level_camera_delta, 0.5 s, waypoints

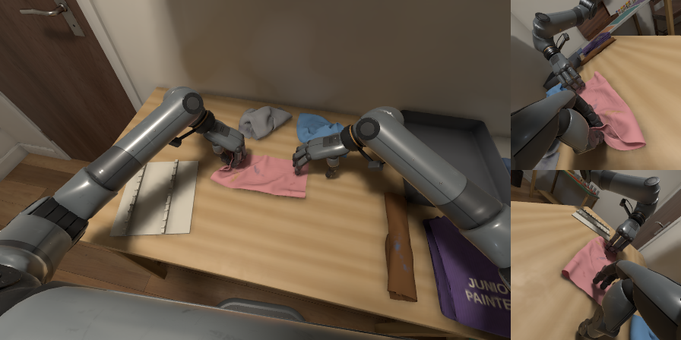R 168 553 383, -3 100 1, -98 -3 19, 71, tips 17 3 124, 28 91 125, 6 91 125, -17 91 121. L -69 552 415, 5 100 -1, -98 5 17, 0, tips 16 -37 123, 24 -53 124, 6 -54 125, -13 -49 121. Base. Head 8 55. Camera 579, 0 82 57, 100 0 0

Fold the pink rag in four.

R519475492500506500501t500499500i500500500m500500500r500500500 L508478498499500497500t502489497i499507497m500505498r500500500
